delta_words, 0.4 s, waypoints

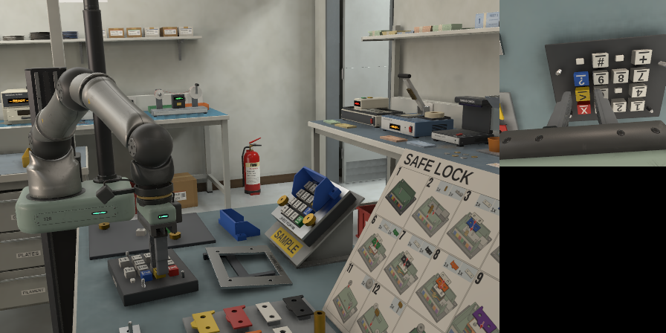R -180 379 912, 0 100 -1, -41 1 91, 33. Base. Camera 428, -1 21 98, 100 3 0

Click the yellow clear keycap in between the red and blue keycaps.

R up 3 tipaway 0 open 2 B500500500
